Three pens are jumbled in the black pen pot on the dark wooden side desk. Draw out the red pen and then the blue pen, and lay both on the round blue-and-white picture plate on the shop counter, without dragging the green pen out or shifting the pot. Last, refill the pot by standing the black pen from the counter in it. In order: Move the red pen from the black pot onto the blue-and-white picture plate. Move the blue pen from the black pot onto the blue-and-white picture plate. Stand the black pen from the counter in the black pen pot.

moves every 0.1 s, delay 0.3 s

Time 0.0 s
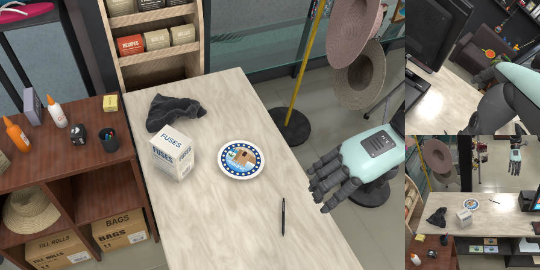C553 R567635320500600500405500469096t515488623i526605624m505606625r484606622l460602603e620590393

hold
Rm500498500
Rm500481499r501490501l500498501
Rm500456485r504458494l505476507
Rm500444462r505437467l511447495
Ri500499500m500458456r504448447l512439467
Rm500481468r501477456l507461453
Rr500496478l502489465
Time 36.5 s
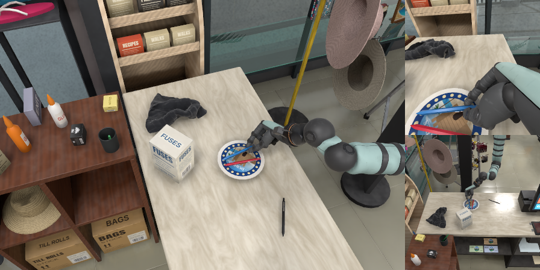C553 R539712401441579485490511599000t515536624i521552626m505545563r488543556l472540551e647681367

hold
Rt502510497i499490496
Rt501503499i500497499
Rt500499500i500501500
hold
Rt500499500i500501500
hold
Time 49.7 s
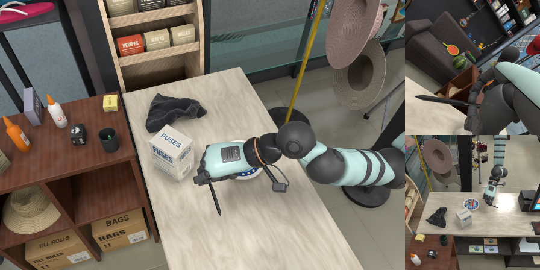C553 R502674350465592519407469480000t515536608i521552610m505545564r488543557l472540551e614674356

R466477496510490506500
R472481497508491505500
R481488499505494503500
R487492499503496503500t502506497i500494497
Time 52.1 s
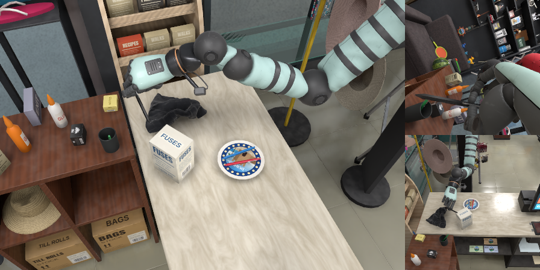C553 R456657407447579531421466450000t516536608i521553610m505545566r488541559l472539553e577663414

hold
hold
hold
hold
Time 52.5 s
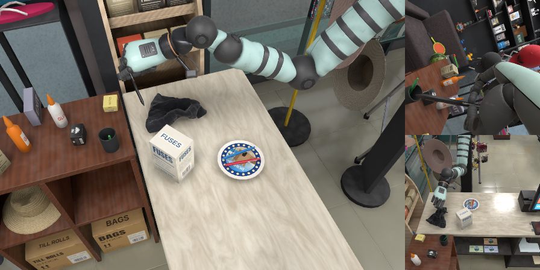C553 R452657420447579531421466450000t516536608i521553610m505545566r488541559l472539553e572663429

hold
hold
R497502499501499501500
R493505498502497502500
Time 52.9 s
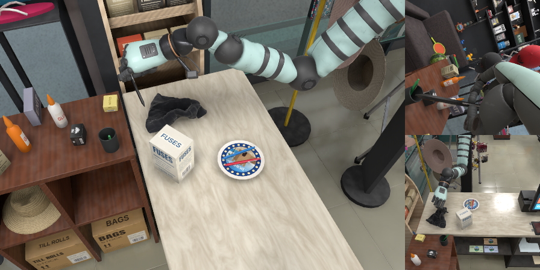C553 R452657419447579531421466450000t516536608i521553610m505545566r488541559l472539553e572663428

R488508497503494504500
R483511496504491506500
R478515495505488508500t501504498i500496498m500499501l500499501
R475517494506487509500t501505498i500495498m500499500
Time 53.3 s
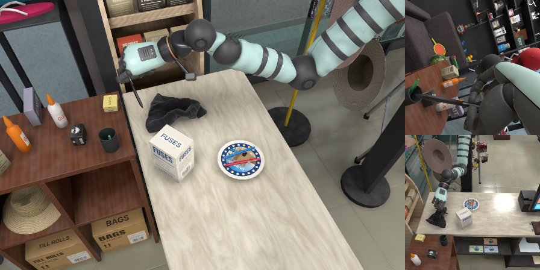C553 R449659418443576530424465445000t516536608i521553610m505545566r488541559l472539553e572663429

R473518493506486509500i500495497m500500499r500501499l500500499
R472518493506486509500t501506497i500494497m500501498r500501498
R473518494506486509500t501507497i499494496m500501498
R474518494506486509500t501508496i499493496m500501498r500501498l500501499
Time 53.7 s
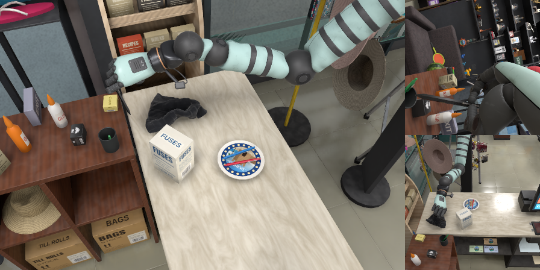C553 R440665415431567526438463431000t516536608i521553610m505544566r488541559l473539554e570662433

R476516495506488509500m500500498l500501499
R480512496505490507500
R486509497503492505500
R491506499502495503500t502507497i500494496
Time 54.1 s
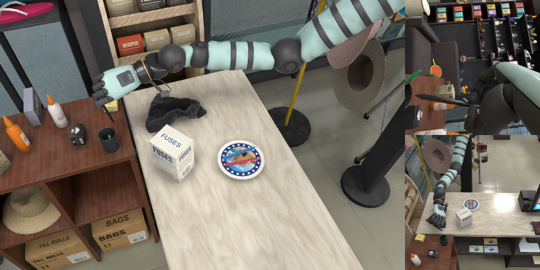C553 R426673412417553515461464415000t515536608i521552610m505545564r488543556l472540552e558652437

Rt502505498i500496498
Rt502504498i500497498m500500501r500499501l500500501
R500500500t501504498m500500502r500499502l500499501
Rm500499503l500499502
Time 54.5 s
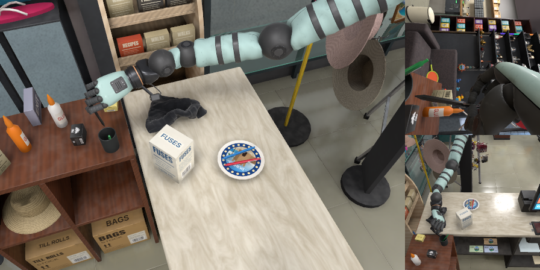C553 R421675411413549510470465411000t516536608i521553610m505545563r488543556l472540551e552644439

R500500500r500499502
R501503500500500501500
R502507500
R504512500501499502500
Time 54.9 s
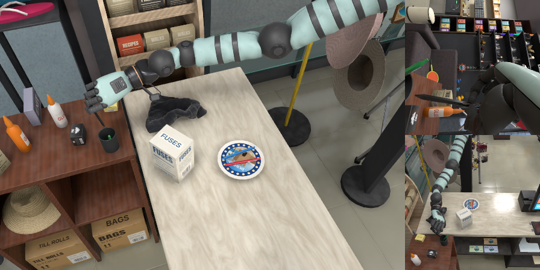C553 R421675411413549510470465411000t516536608i521553610m505544566r488542558l472539553e552644439

R506518500
R507523499501500501500
R507524498
R506523497
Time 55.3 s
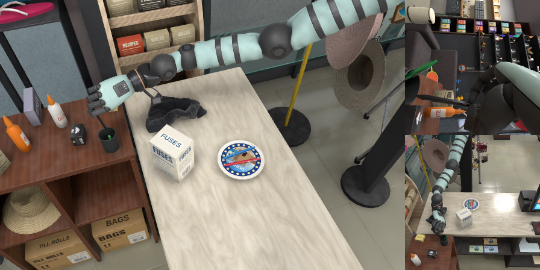C553 R423679411412547510471466411000t516536608i521553610m505544566r488541559l473539553e552644440

R505521498
R503517498
R503513498
R501507499
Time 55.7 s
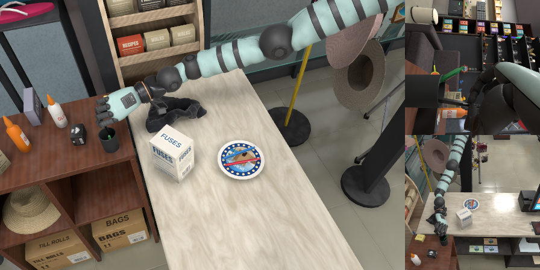C553 R426690410412546511471466410000t516536608i521553610m505544566r488541559l473539553e552645439

R501505499
R500501500
hold
hold
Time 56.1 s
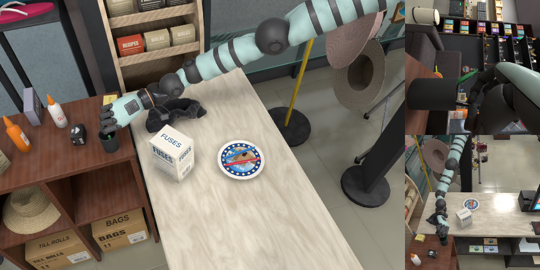C553 R427695409412546511471466410000t516536608i521553610m505544566r488541559l473539553e548639439

hold
hold
hold
Rt501502499i500498499
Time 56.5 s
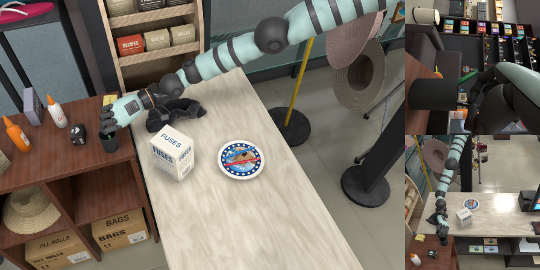C553 R427695409412546510471466410000t516536608i521553610m505544566r488541559l473539553e548639439

Rt500500501i500499500
Rt500499500i500501500
hold
Rt500499499i500502499
Rt500498500i500502500
Rt500495500i500505500
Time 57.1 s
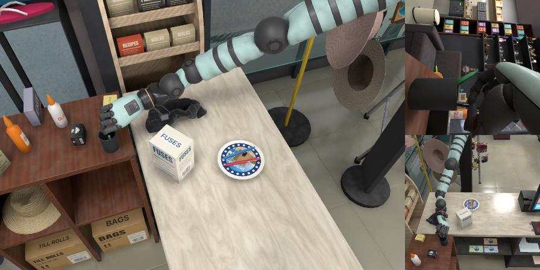C553 R427695409412546510471466410000t515535609i521554610m505544566r488541559l473539553e548639439

Rt500492500i501510500m500500504r500499503l500499503
Ri501509500m500500506r500499505l500499504
Rt500496500m500500506r500499505l500499504
Rt500499500m500500504r500500504l500499503
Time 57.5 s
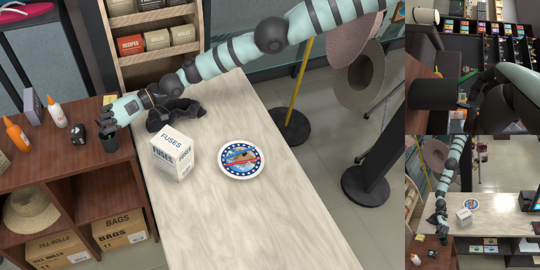C553 R427695409412546510471466410004t515532608i522557610m505544566r488541559l473539553e548639439

Rt500501500m500500503
Rl500500502e495493500
Rr500500501l500500501
hold
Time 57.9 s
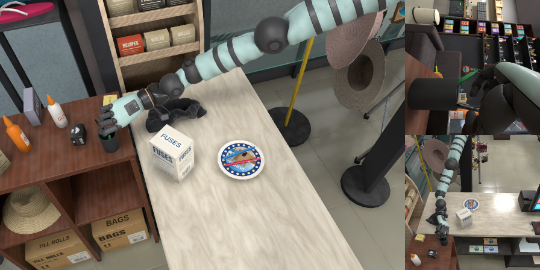C553 R427695409412546510471466410012t515527608i523565610m505543573r489540565l473538558e548639439

R500500500e502504500
R499497500e506510500
R498492501e509515500
R497486501e511516501
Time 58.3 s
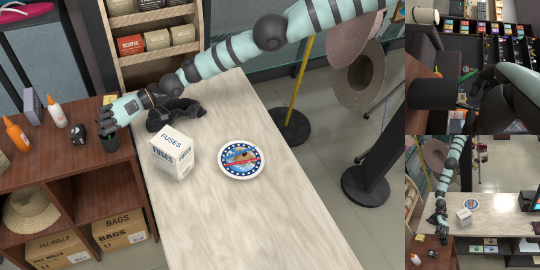C553 R427695409412546511471466410011t515528608i523565610m505544574r489540566l473538559e547638439

R495479503e510514501
R493472504
R492465504
R492464504t500497500i500503499
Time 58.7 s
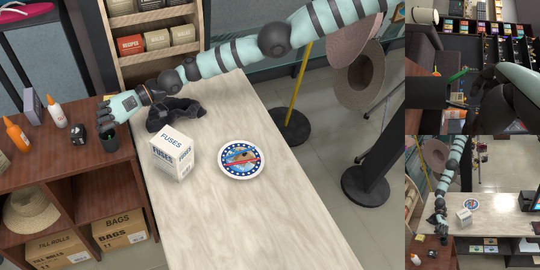C553 R425689410412546511471466410011t515528608i523565610m505544574r489540566l473538559e552644439

R492467504t500493501i501507500
R493474503
R495482502t500496500
R498490501i500501500
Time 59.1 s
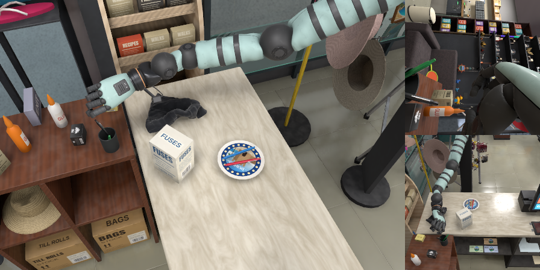C553 R422674412412546511471466410015t515525608i523568609m505544574r489540566l473538559e552645440

hold
hold
R500500500
hold
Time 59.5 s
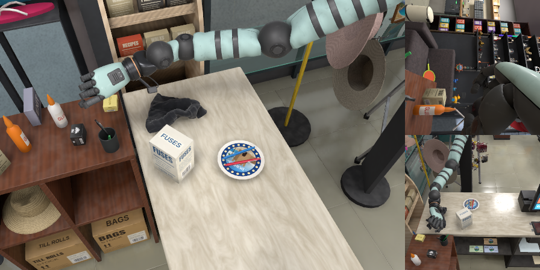C553 R420668413412546511471466410021t515521608i523572610m505544574r489540566l473538559e551644440

hold
hold
hold
hold
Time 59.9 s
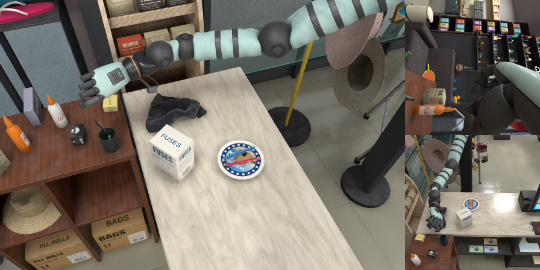C553 R420668413412546511471466410021t515521608i523572610m505544574r489540566l473538559e552644440

hold
hold
hold
hold
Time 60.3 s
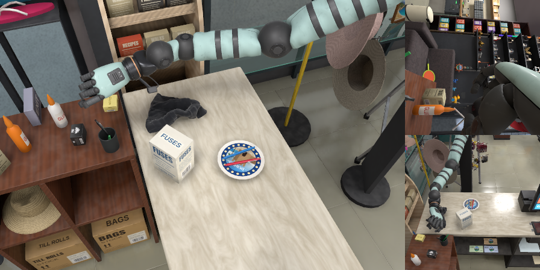C553 R420668413412546511471466410021t515521608i523572610m505544574r489540566l473538559e551644440

done
